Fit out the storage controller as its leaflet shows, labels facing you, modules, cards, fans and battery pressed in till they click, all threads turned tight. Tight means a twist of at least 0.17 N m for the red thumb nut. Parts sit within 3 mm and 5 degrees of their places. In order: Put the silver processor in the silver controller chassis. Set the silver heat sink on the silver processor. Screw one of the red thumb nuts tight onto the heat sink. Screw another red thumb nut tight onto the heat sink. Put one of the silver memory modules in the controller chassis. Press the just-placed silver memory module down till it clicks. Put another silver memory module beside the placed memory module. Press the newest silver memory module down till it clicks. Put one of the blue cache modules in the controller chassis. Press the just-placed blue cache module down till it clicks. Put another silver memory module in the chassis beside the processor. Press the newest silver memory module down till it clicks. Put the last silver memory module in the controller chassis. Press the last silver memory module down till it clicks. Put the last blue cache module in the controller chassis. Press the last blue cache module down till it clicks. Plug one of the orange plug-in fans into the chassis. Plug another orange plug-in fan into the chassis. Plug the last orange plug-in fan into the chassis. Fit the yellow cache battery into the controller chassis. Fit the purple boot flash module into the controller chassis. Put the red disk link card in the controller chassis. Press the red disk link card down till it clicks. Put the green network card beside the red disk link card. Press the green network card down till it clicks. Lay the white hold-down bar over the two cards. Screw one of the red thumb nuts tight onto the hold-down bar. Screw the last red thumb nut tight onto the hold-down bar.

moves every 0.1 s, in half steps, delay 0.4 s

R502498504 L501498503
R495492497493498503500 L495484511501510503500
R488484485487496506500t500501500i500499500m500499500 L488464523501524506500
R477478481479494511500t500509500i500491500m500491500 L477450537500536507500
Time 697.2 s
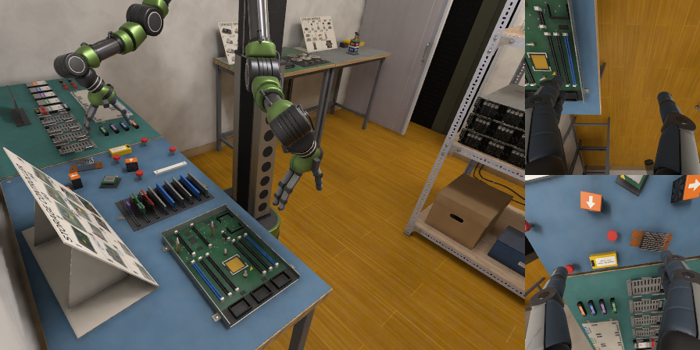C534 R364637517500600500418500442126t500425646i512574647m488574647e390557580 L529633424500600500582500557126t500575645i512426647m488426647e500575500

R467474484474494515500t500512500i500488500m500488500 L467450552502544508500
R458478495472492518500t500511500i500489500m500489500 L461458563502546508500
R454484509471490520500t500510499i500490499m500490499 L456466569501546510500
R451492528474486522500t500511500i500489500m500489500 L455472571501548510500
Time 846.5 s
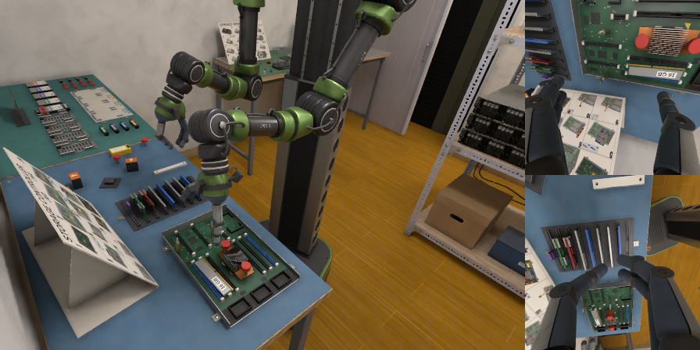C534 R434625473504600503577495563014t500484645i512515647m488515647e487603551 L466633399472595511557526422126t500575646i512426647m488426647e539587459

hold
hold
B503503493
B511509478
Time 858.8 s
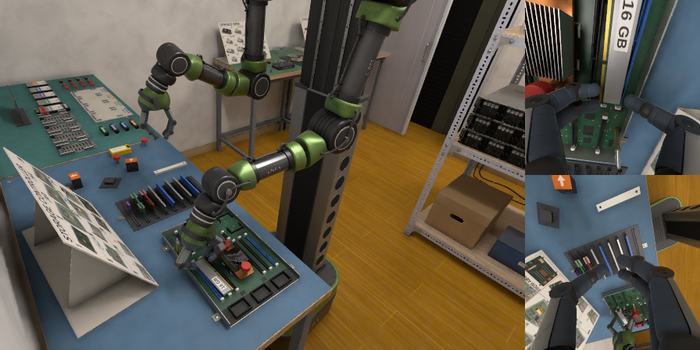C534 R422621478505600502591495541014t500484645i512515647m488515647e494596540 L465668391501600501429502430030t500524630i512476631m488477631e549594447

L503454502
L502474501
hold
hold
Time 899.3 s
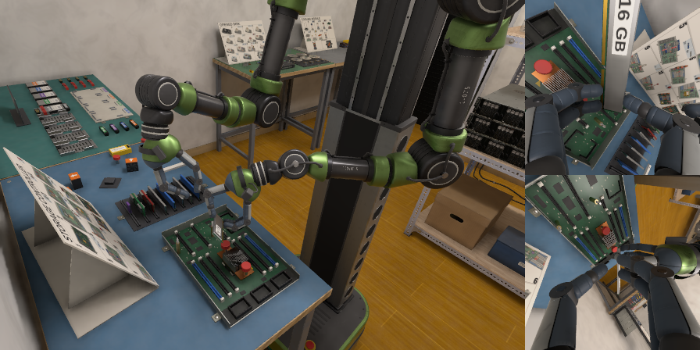C534 R459619404559579482579449534014t500484645i512515647m488515647e499594478 L476637398447576463416449516024t500521629i512480630m488480630e606595415

R532524490
R523518493
hold
hold
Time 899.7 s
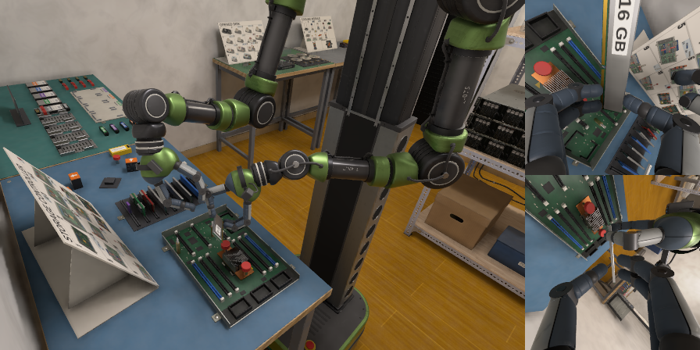C534 R464619394570567477570438534014t500484645i512515647m488515647e495592473 L476637398447576463416449516024t500521629i512480630m488480630e606595415

hold
R503500502
hold
R507500500500502500500
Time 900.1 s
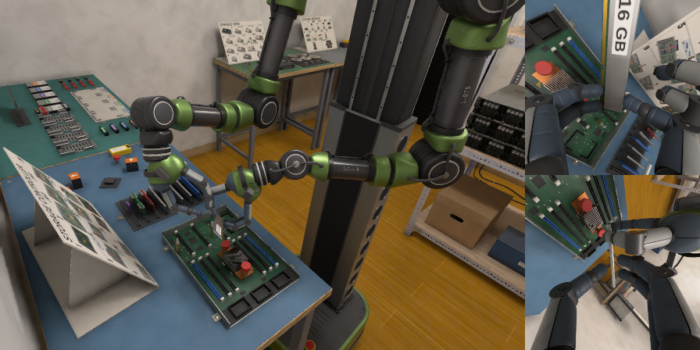C534 R467622393571567477570438534014t500484645i512515647m488515647e497593474 L476637398447576463416449516024t500521629i512480630m488480630e606595415

R512506496502504501500
R520512494
R527522491502504501500
R530524490
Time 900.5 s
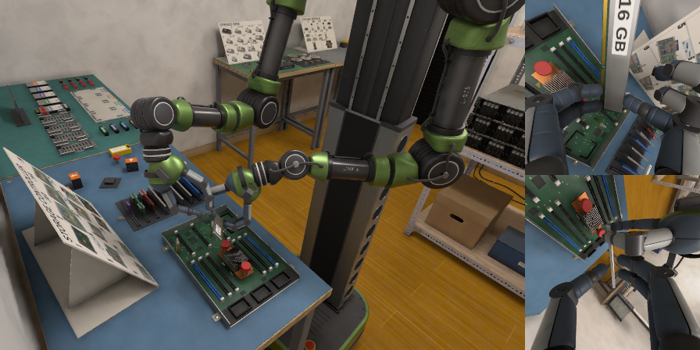C534 R467622393571567477570438534014t500484645i512515647m488515647e497593474 L476637398447576463416449516024t500521629i512480630m488480630e606595415

R529524492
R526520493
R520516494
R514512497
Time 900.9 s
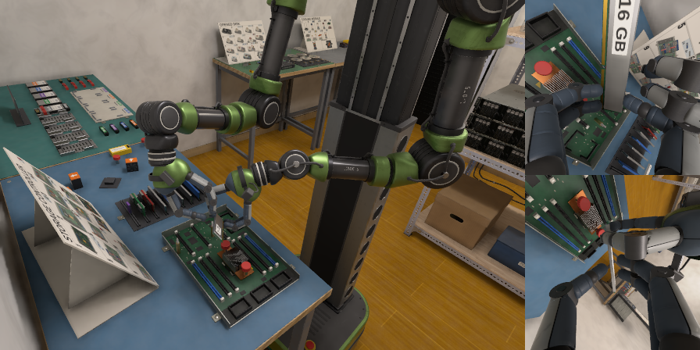C534 R470625392570567476571438532014t500484645i512515647m488515647e499593475 L476637398447576463416449516024t500521629i512480630m488480630e606595415

hold
hold
hold
R502498501t500505500i500494500m500495500
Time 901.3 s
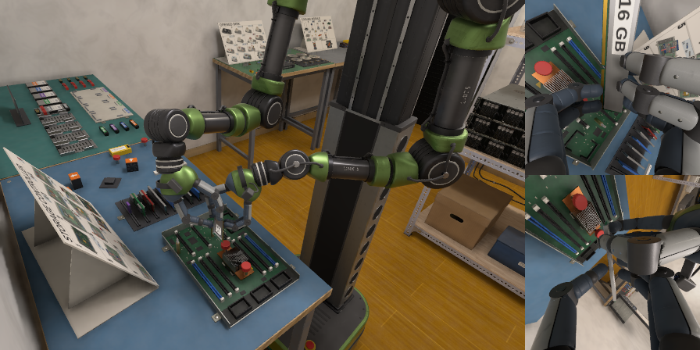C534 R474628391570567476571438532014t500484645i512515647m488515647e501594476 L476637398447576463416449516024t500521629i512480630m488480630e606595415

hold
Ri500494500m500495500
Rt500499500i500494499m500495500
Rt500499500i500494500m500495500
Ri500499500m500495500
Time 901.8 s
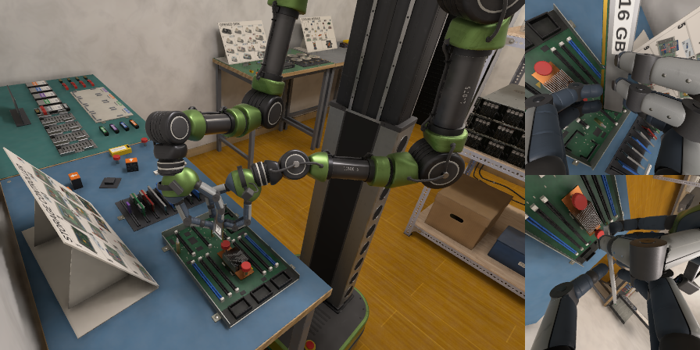C534 R474629391570567476571438532010t500486645i512513647m488513647e501594476 L476637398447576463416449516024t500521629i512480630m488480630e606595415

Rt500507497i500496498m500497498
Rt500514494i500493495m500494496
Rt500518492i500488494m500490494
Rt500516493
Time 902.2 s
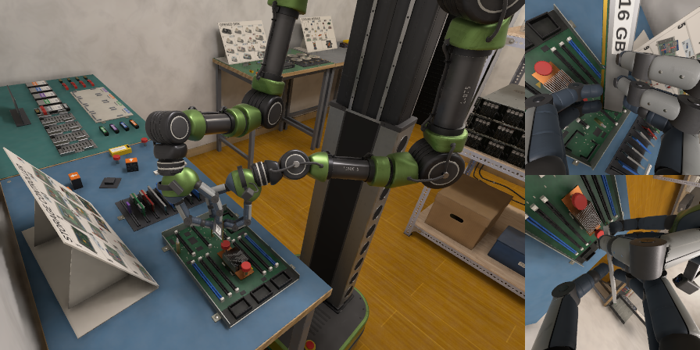C534 R474629391570567476571438532005t500486646i512507647m488508647e501594476 L476637398447576463416449516024t500521629i512480630m488480630e606595415

Rm500489495
hold
hold
Lt500498499i500502499m500502499
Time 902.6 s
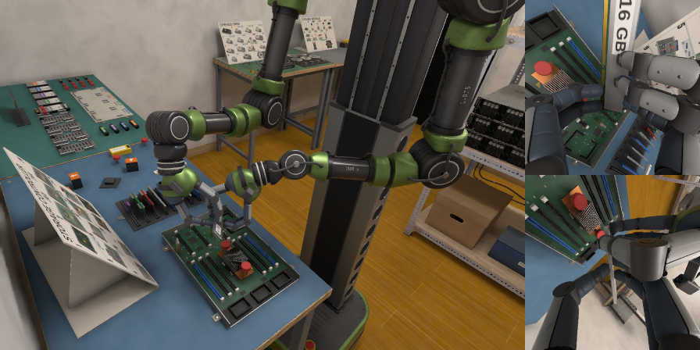C534 R474629391570567476571438532001t500489645i512507646m488507646e501594476 L476637398447576463416449516024t500521629i512480630m488480630e606595415

Lt500499500i500501500m500501500
Lt500502500i500498500m500498500
Lt500503500i500497500m500497500
Lt500504500i500495500m500495500
Lt500507500i500493500m500494500
Lm500495500
Lm500496500
hold
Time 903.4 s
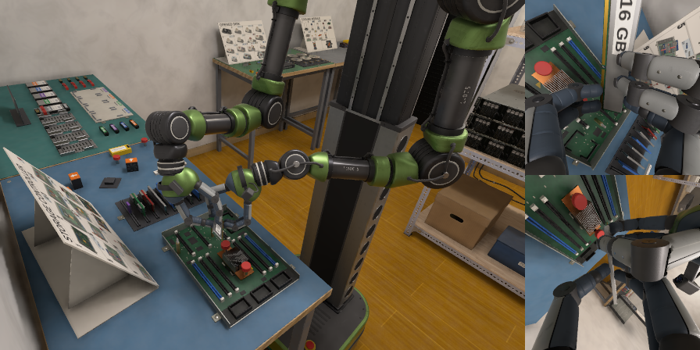C534 R474629391570567476571438532001t500490644i512507646m488507646e501594476 L476637398447576463416449516027t500523629i512479630m488478630e606595415

hold
L505494503
L510488506i500499500
L518478513
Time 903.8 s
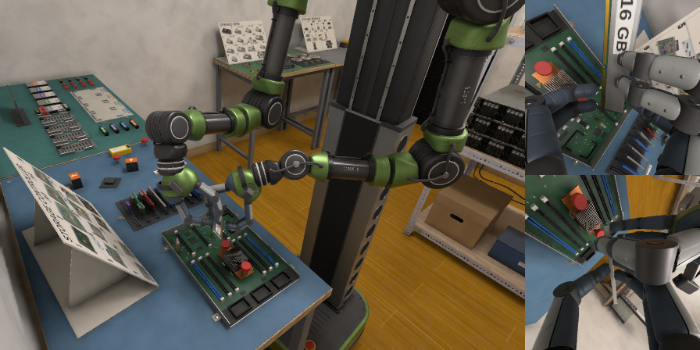C534 R474629391570567476571438532001t500490644i512507646m488507646e501594476 L476637398447576463416449516041t500530629i512472630m488472630e606595415

L524468518
L533454523
L541442528
L541446526
hold
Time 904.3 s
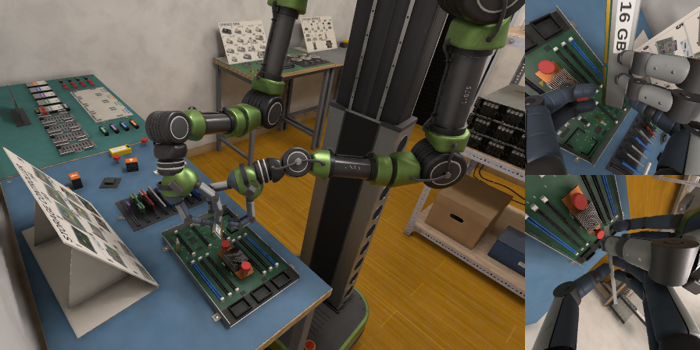C534 R474629391570567476571438532001t500490644i512507646m488507646e501594476 L477635399447576463416449516041t500530629i512471630m488471630e608595415

L514482509
hold
hold
hold
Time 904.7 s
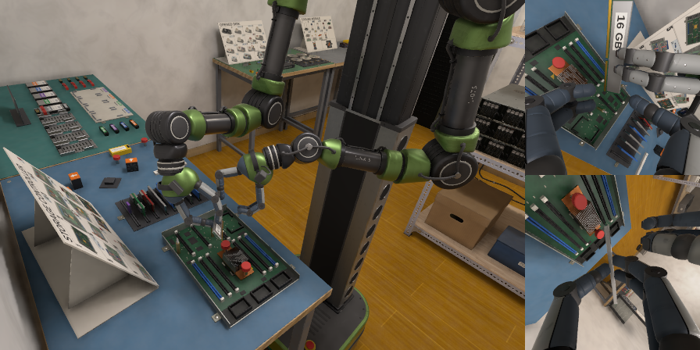C534 R474629391570567476571438532001t500490644i512507646m488507646e501594476 L483627403446576463416449516041t500530629i512471630m488471630e613594413

hold
hold
L502500504
hold
